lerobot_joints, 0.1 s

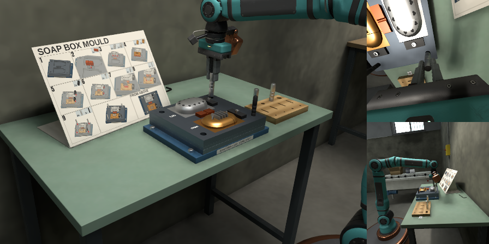R joints -1 0 99 0 80 97, 660 9 962, 0 0 -100, 99 -10 0, 17. Camera -72 929 1332, 62 -66 -42, -72 -69 3
{"j1.pos": -1.0, "j2.pos": 0.2, "j3.pos": 99.3, "j4.pos": -0.3, "j5.pos": 80.1, "j6.pos": 96.8, "grip.pos": 16}

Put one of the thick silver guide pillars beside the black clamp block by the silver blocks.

{"j1.pos": -1.0, "j2.pos": 0.3, "j3.pos": 99.9, "j4.pos": -0.4, "j5.pos": 79.3, "j6.pos": 96.9, "grip.pos": 0}
